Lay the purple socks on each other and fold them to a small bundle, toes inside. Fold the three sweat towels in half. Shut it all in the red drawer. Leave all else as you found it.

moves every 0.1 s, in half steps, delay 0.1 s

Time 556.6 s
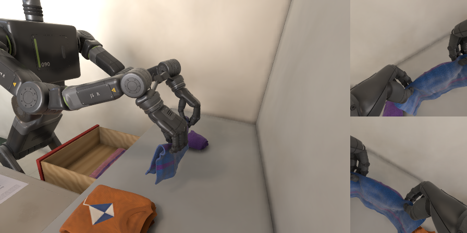C523 R505577378504598517595501470002t517543622i521559626m504559625r487553622l472555609e404551385 L517577417495598483404500529001t517457622i522441626m504443624r487448621l472445609e443554486

hold
hold
hold
hold
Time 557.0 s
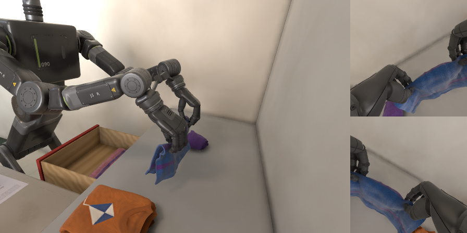C523 R505577378504598517595501470002t517543622i521559626m504559625r487553622l472555609e404551385 L517577417495598483404500529001t517457622i522441626m504443624r487448621l472445609e443554486

hold
hold
R488496508 L488496508
R477498513 L479496513e499516519
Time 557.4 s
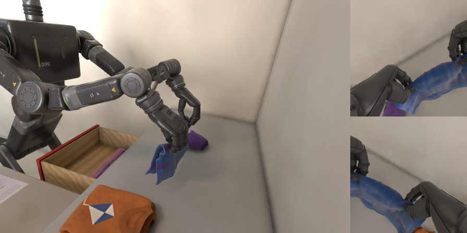C523 R505577378504598517595501470002t517543622i521559626m504559625r487553622l472555609e404552385 L517577417495598483404500529001t517457622i522441626m504443624r487448621l472445609e443555487

R469498515 L470498517e502520529
R467498516 L467498516e500520527
R465496516500498500500 L464500519e497524524
R463498517e477528486 L462498520e498522528
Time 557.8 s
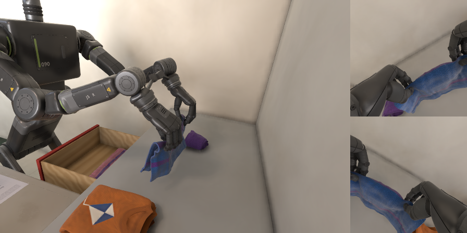C523 R499577381505598517595501470002t517543622i521559626m504559625r487553622l472555609e400558384 L512577420495598483404500529001t517457622i522441626m504443624r487448621l472445609e443560492

R460498520e472524477 L461498522e502520537
R457498523500500500500e468522470 L458498521e506514542
R455498524e468518470 L457500523e505512546
R453500524e469522478 L453500524e506510548
